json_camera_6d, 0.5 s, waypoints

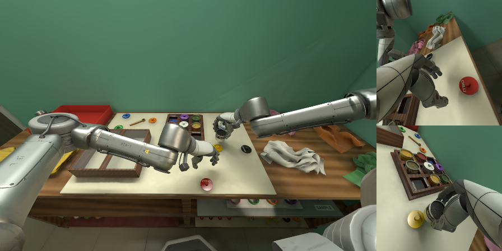R 173 39 653, 0 75 67, -55 -55 62, 47, tips 13 19 134, 25 83 135, 7 82 135, -11 46 60. L 71 167 543, 5 73 69, -94 26 -20, 60, tips 12 -12 134, 25 -89 136, 7 -89 135, -10 -43 71. Base. Camera 565, 0 -74 -67
{"right": {"position": [0.173, 0.039, 0.653], "rotation": [-0.835, 0.369, -0.408, -0.550, -0.554, 0.625], "gripper": 0.047, "thumb": [0.013, 0.019, 0.134], "index": [0.025, 0.083, 0.135], "middle": [0.007, 0.082, 0.135], "ring": [-0.011, 0.046, 0.060]}, "left": {"position": [0.071, 0.167, 0.543], "rotation": [0.325, 0.638, -0.698, -0.944, 0.258, -0.204], "gripper": 0.060, "thumb": [0.012, -0.012, 0.134], "index": [0.025, -0.089, 0.136], "middle": [0.007, -0.089, 0.135], "ring": [-0.010, -0.043, 0.071]}, "base": [0.000, 0.000, 0.000]}

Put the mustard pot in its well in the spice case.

{"right": {"position": [0.070, 0.010, 0.653], "rotation": [-0.721, 0.460, -0.518, -0.693, -0.482, 0.537], "gripper": 0.032, "thumb": [0.014, 0.036, 0.131], "index": [0.025, 0.075, 0.134], "middle": [0.007, 0.074, 0.133], "ring": [-0.012, 0.046, 0.060]}, "left": {"position": [0.078, 0.220, 0.508], "rotation": [0.269, 0.641, -0.718, -0.961, 0.225, -0.160], "gripper": 0.060, "thumb": [0.012, -0.012, 0.134], "index": [0.025, -0.089, 0.136], "middle": [0.007, -0.088, 0.135], "ring": [-0.011, -0.043, 0.072]}, "base": [0.000, 0.000, 0.000]}
